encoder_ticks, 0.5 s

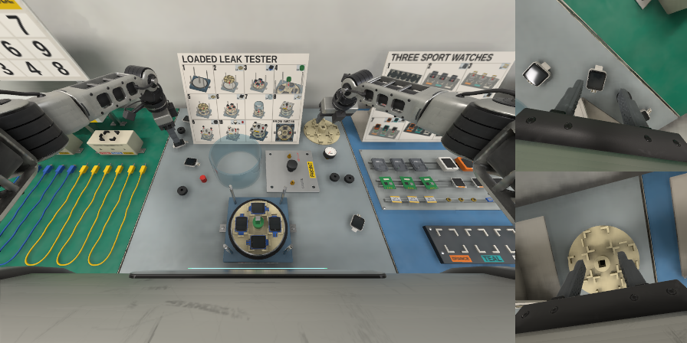R joints 71 31 -89 52 -107 53 25, 643 -272 60, 38 1 -93, 2 -100 0, 54. L joints 71 33 -84 47 -99 76 -47, 573 316 56, 0 0 -100, 88 47 0, 58. Torso joints 469. Base. Head 0 58. Camera 109 0 528, 53 0 -85, 0 -100 0
2858,2401,1040,2639,826,2652,2333,54,2851,2418,1098,2579,918,2908,1509,58,469,0,0,2048,2048,2707

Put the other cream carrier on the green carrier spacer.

2824,2380,1036,2605,819,2615,2329,54,2851,2419,1098,2580,918,2908,1509,58,469,0,0,2048,2048,2707
